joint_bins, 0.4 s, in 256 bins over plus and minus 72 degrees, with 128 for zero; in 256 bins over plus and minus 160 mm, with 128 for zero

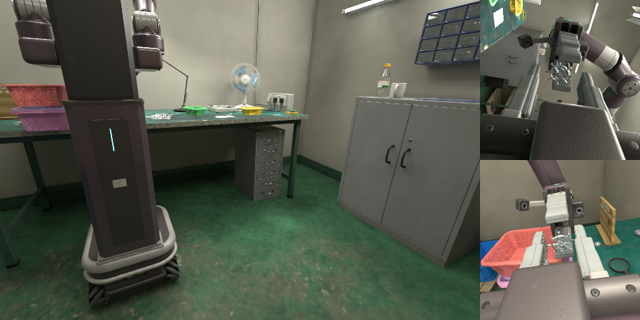R joints 7 40 27 95 -96 -92 19, 441 -10 1109, 0 100 0, 100 0 -1, 37. L joints 8 46 18 99 -98 -93 107, 441 22 1101, 0 -100 0, 2 0 100, 50. Torso joints 780. Base. Camera -1108 -65 963, 84 -43 -32, -45 -89 2

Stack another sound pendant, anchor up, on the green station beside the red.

128 128 128 128 128 128 128 87 126 128 128 128 130 129 128 135 128 128 128 128
